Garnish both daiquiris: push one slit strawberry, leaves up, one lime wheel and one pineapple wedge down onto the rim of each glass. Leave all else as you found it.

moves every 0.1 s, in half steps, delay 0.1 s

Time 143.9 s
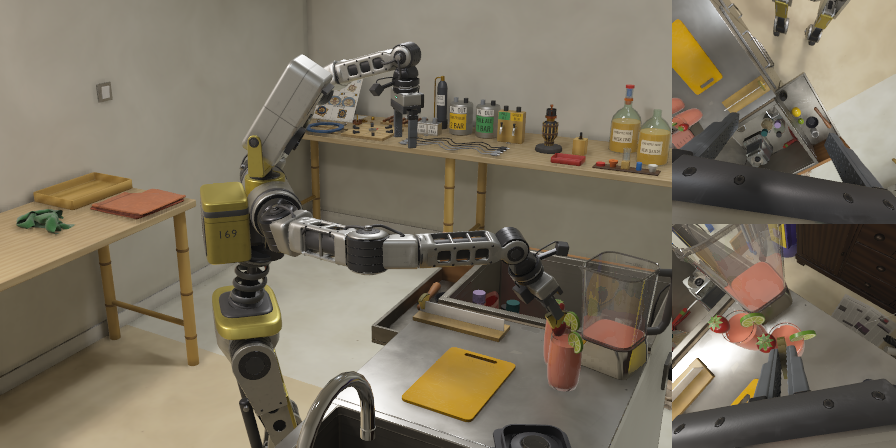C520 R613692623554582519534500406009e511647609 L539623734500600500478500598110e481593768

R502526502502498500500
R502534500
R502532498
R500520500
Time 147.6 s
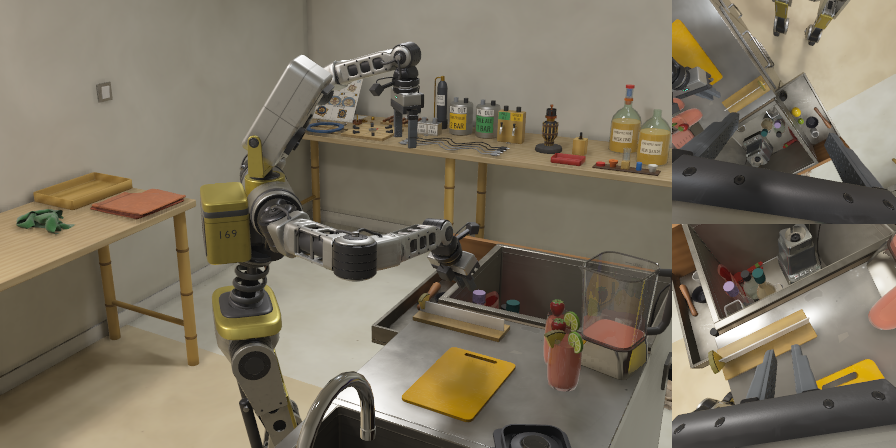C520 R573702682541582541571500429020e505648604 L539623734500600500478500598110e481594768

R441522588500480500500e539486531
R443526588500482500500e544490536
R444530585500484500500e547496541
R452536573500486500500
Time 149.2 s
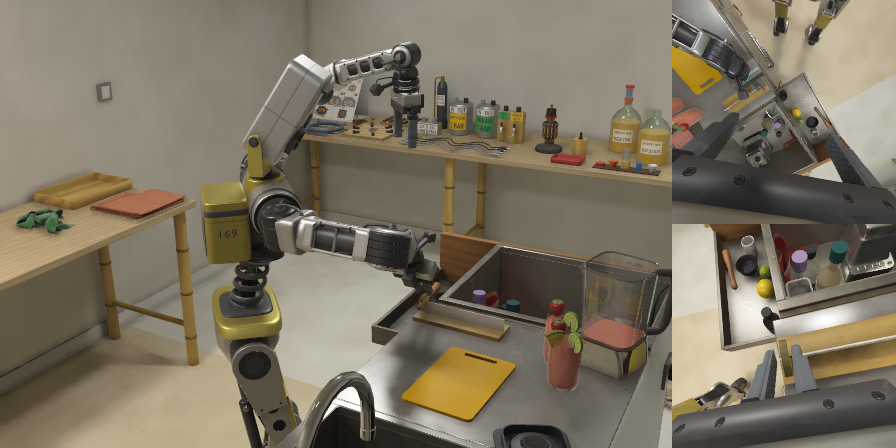C520 R552721713531582548585499447020e522652620 L539623734500600500478500598110e481593768

R500520500
R500510502
hold
hold
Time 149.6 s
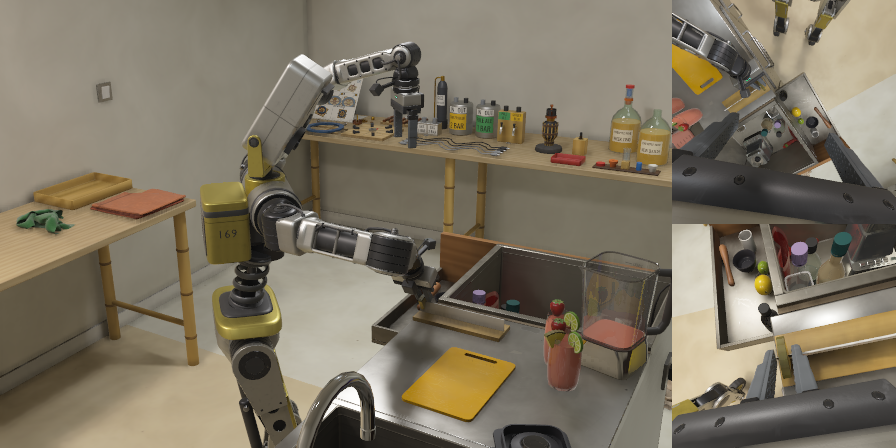C520 R552724713531582549585499447020e522653620 L539623734500600500478500598110e481593768

R500498500500500500497
R500500500500500500496
hold
R500500500500500500497
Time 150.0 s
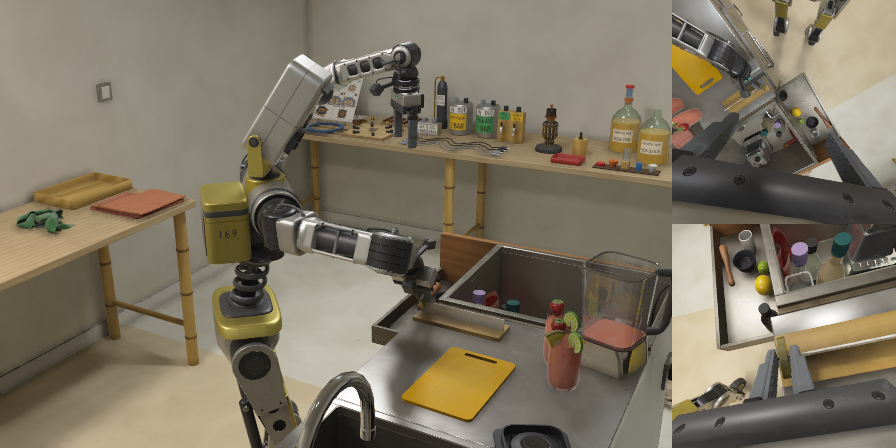C520 R552724713531582548585499447016e522653620 L539623734500600500478500598110e481593768

hold
R500500500500500500497
hold
R500500500500500500497
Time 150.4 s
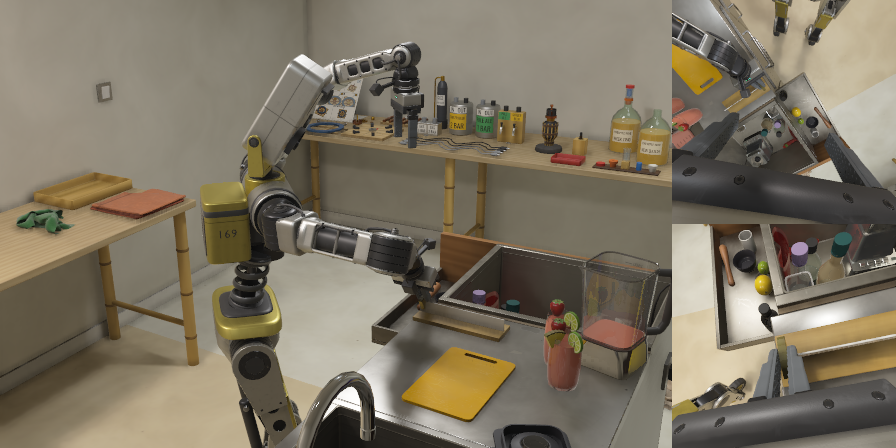C520 R552724713531582549585499447010e522653620 L539623734500600500478500598110e481593768

hold
hold
R500498500
R500486500e500482502
R502470498e495476495
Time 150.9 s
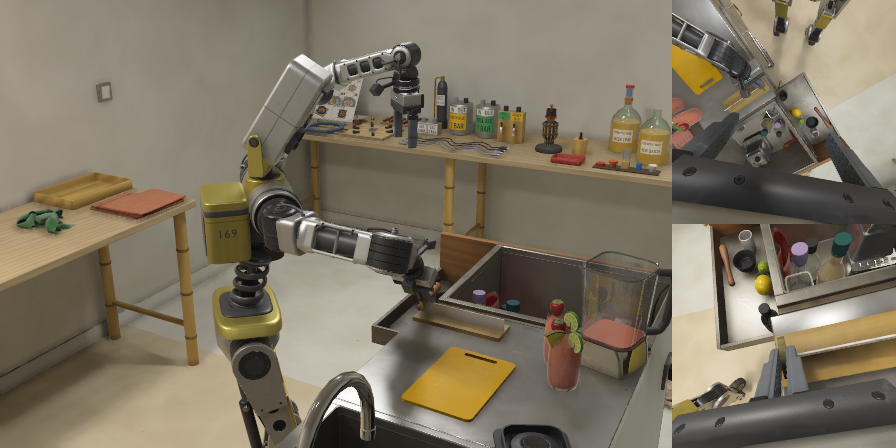C520 R552724713531582548585499447008e522653620 L539623734500600500478500598110e481593768

R505448495500502500500e490472492
R512432487500508500500
R534428466500514500500
R554436444500520500500
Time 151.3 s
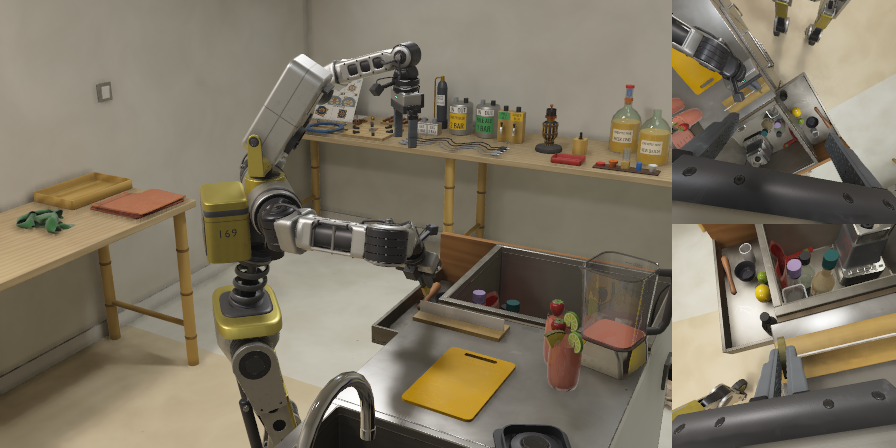C520 R555710710533582547582499443008e519646617 L539623734500600500478500598110e481593768

R569444428500524500500
R574452423500526500500
R577460421500528500500e473492477
R577464419500530500500e481488488
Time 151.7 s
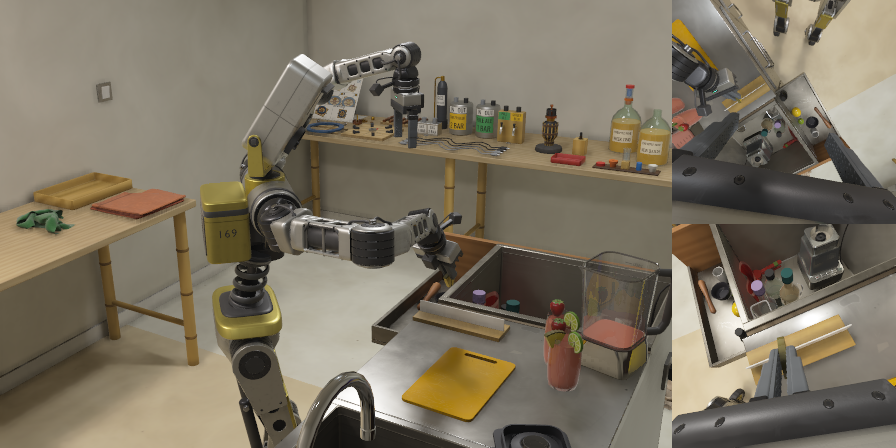C520 R570700694541582540570500429008e512644610 L539623734500600500478500598110e481593768

R579468418500532500500
R579470418500532500500
R581474418500530500500
R581476418498530498500
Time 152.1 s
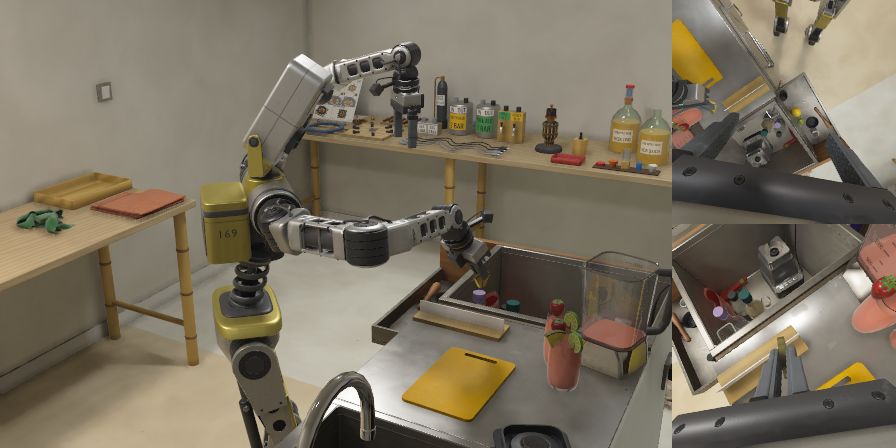C520 R585694679548582531554500416008e510643609 L539623734500600500478500598110e481593768

R581480418498530498500
R579480418500528498500
R579484416500526500500
R579486418500526500500e523490524
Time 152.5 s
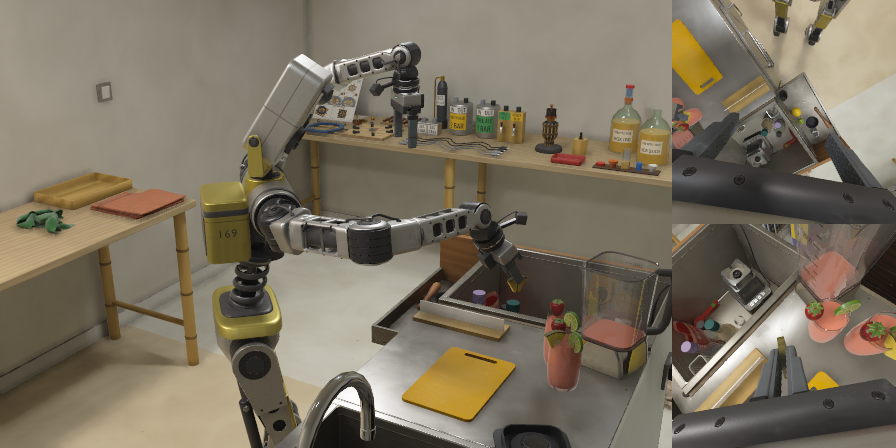C520 R605689659554582519533500406008e513643612 L539623734500600500478500598110e481593768

R569492430500522498500
R554498444500516498500
R532514467
R514522487
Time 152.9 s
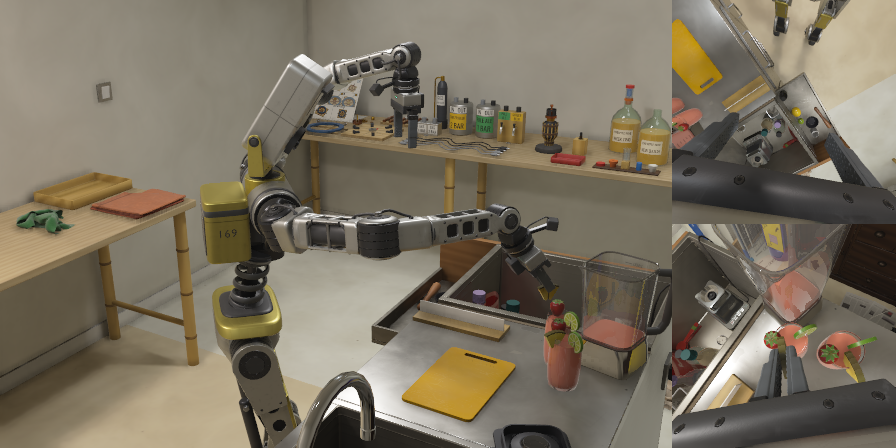C520 R616689647556582513522500402008e518643616 L539623734500600500478500598110e481593768

hold
R500506500
hold
R500500500500502500500
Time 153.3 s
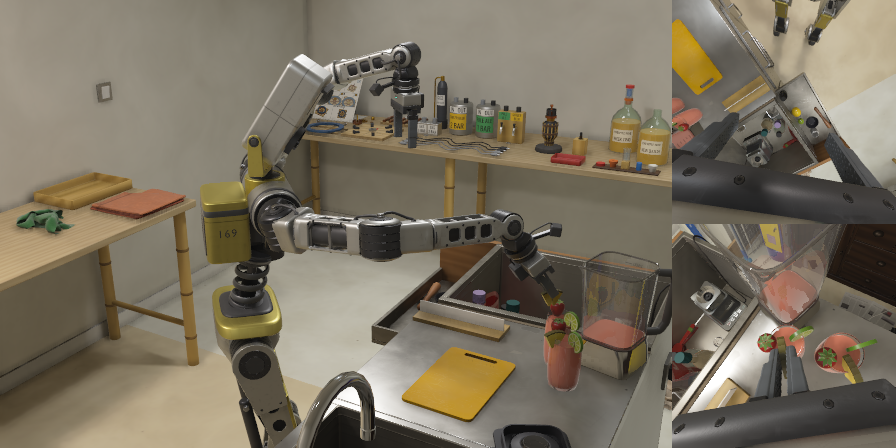C520 R617691647556582513522500403008e518644616 L539623734500600500478500598110e481593768

hold
hold
R498508500
R498518500
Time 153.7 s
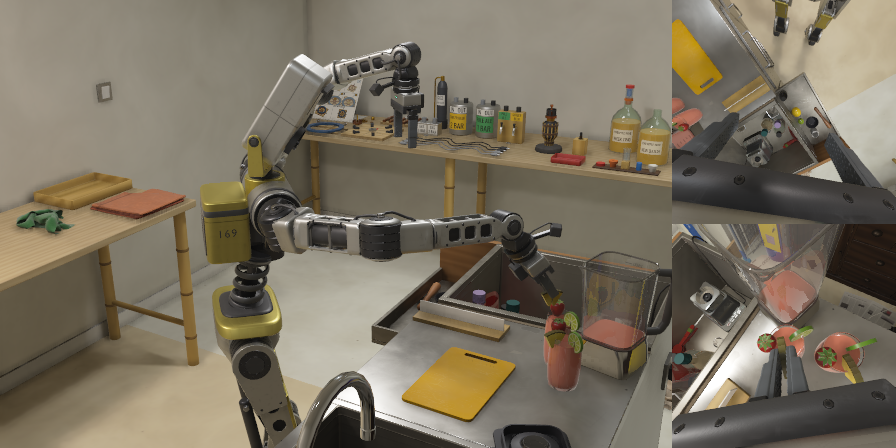C520 R617692647557582512521500402008e518644616 L539623734500600500478500598110e481593768

R500530498
R500538498
R500534500
R500522500
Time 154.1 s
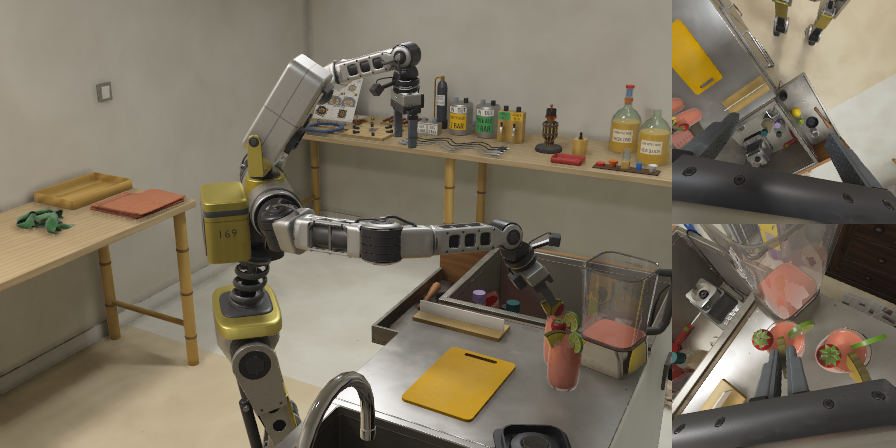C520 R617699647556582512521500402008e518646616 L539623734500600500478500598110e481593768

R500510500
hold
hold
hold
R500508500
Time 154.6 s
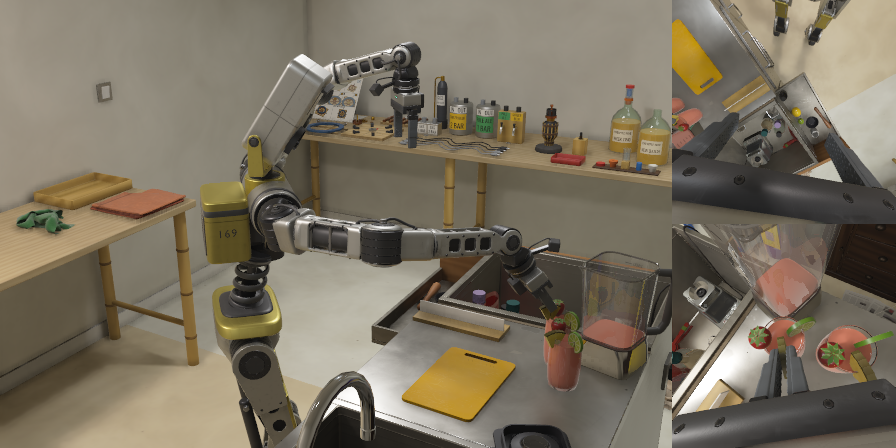C520 R617700647556582512521500402008e518646616 L539623734500600500478500598110e481593768

R500516500
R500522500
R500520500
R498514500
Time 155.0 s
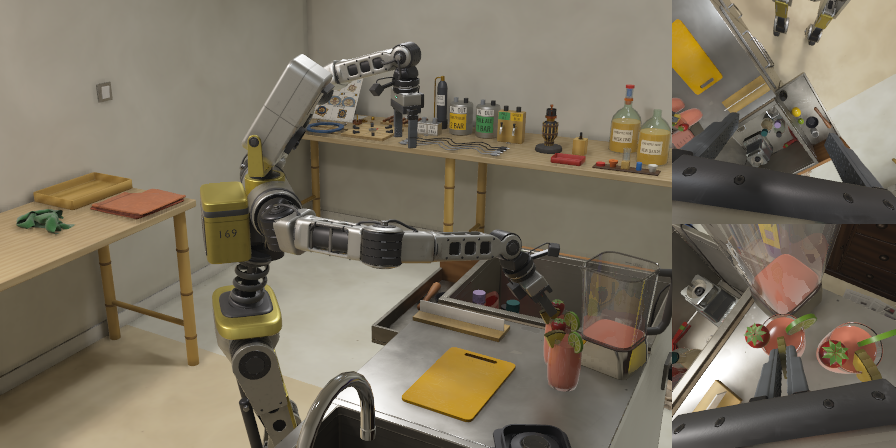C520 R617703647557581512521500402008e518648616 L539623734500600500478500598110e481593768

R498510500498500502508
hold
R502500500500498500500
hold
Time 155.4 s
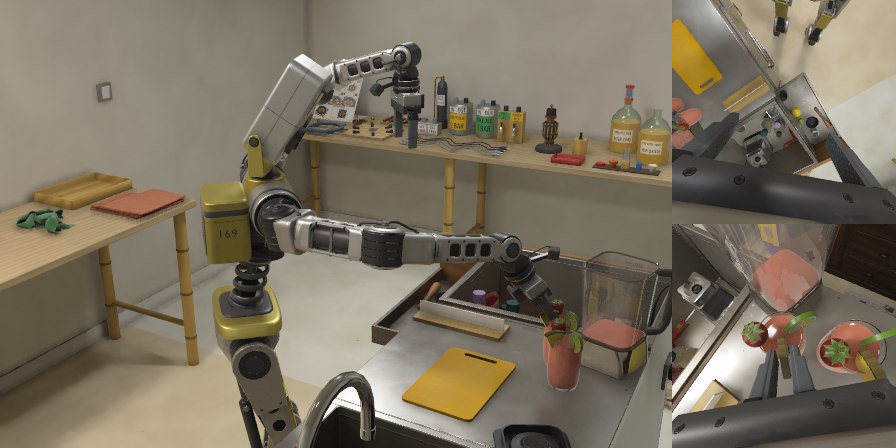C520 R616705647556582512522499402016e519648616 L539623734500600500478500598110e481593768

R500496500
R500488500
R500474500
R497454496500502500500
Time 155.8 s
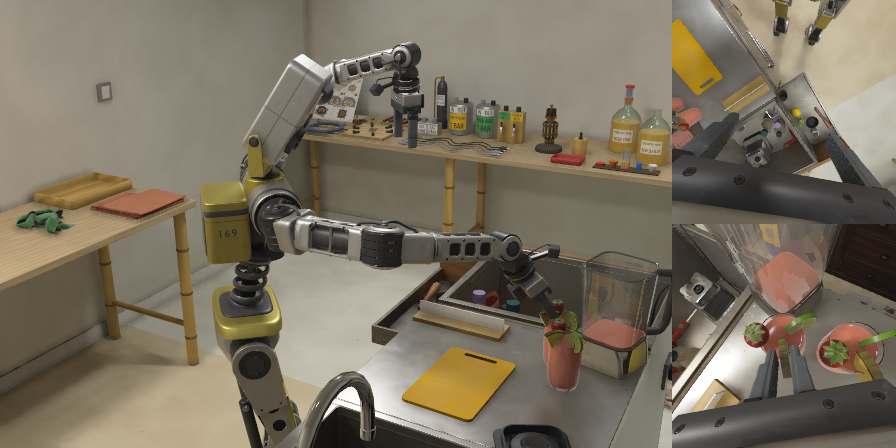C520 R616702647556582512522499402016e518647616 L539623734500600500478500598110e481593768

R490438492500504500500
R470430476500508500500e470474476
R452434457500510500540e449476460
R437444442500512500540e436492450
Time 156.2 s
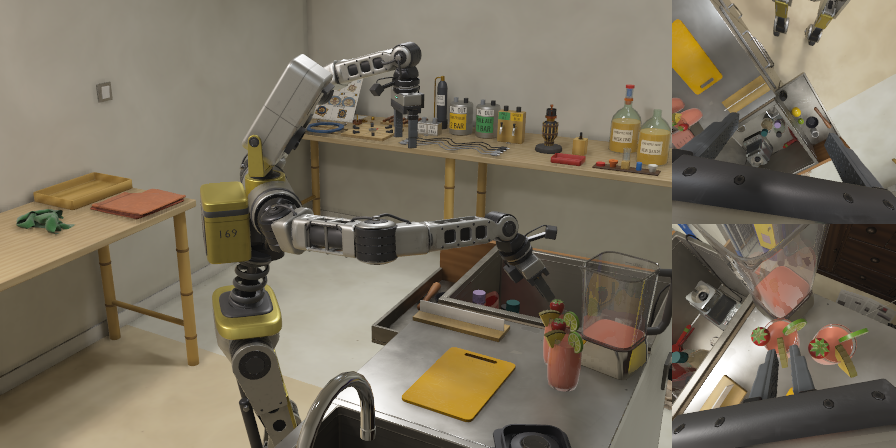C520 R611688642557582509517499401027e512643611 L539623734500600500478500598110e481593768

R430454437500514500540
R427462435500514500540
R427468434500514502540
R424474430500514502514
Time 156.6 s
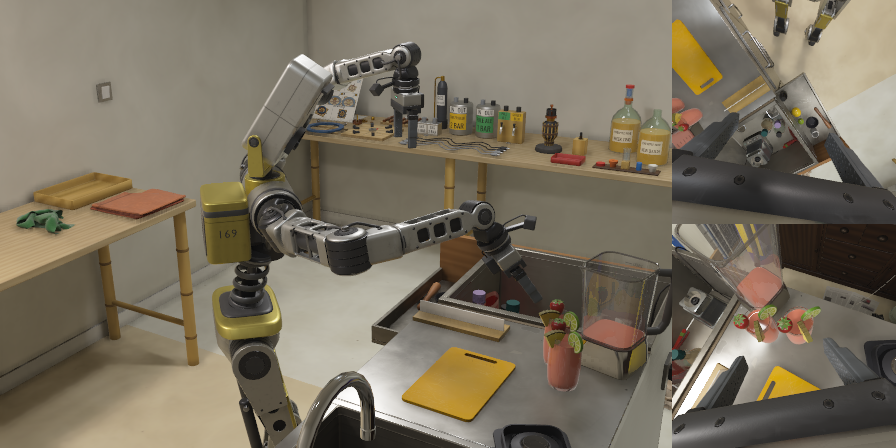C520 R598680630558582504508499400107e501644603 L539623734500600500478500598110e481593768

R424478430500514500500
R429486435500512500500
R439492443500510502500
R457500460500506502500
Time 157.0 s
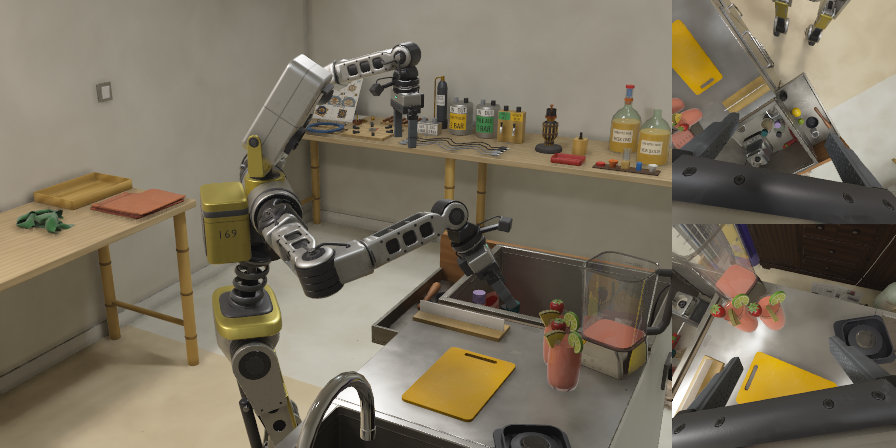C520 R582676616558581499499500400110e487652595 L539623734500600500478500598110e481593768

R475506477500504500500
R490506490
hold
hold
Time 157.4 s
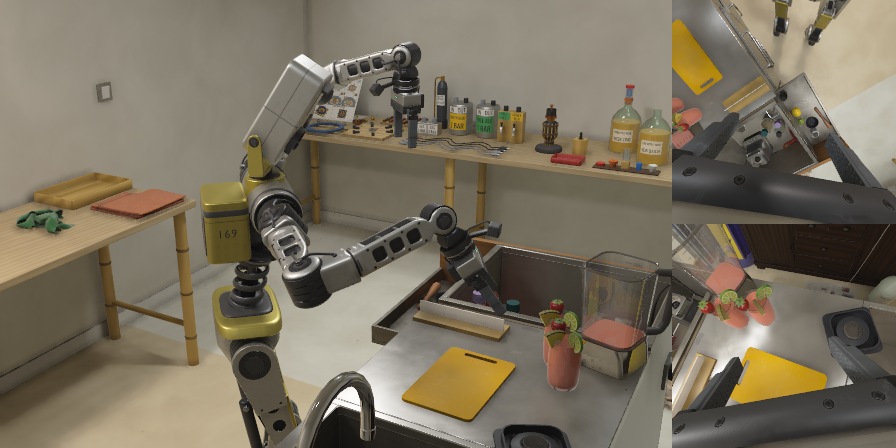C520 R578677611558581498496500400110e481656593 L539623734500600500478500598110e481593768

hold
hold
hold
hold
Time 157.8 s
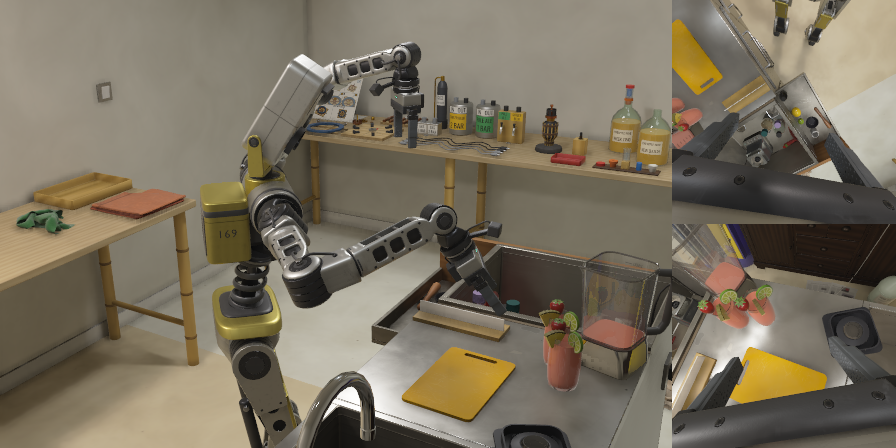C520 R578677611558582498496500400110e481656594 L539623734500600500478500598110e481593768

hold
hold
hold
hold
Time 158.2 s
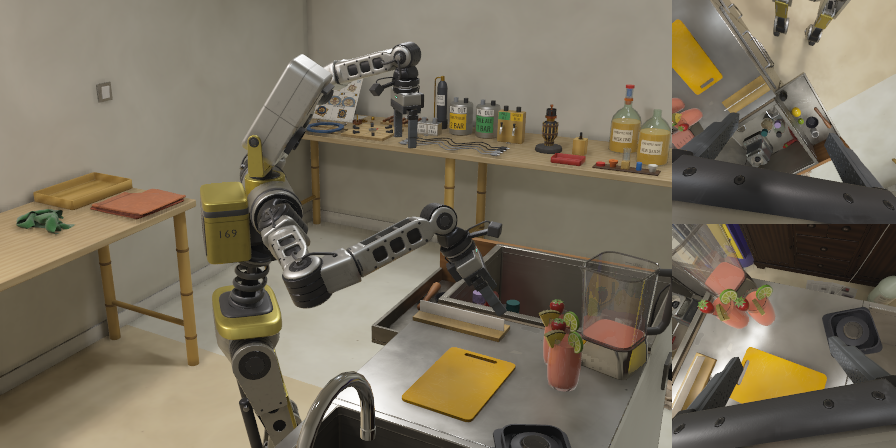C520 R578677611558582498496500400110e481656594 L539623734500600500478500598110e481593768

done
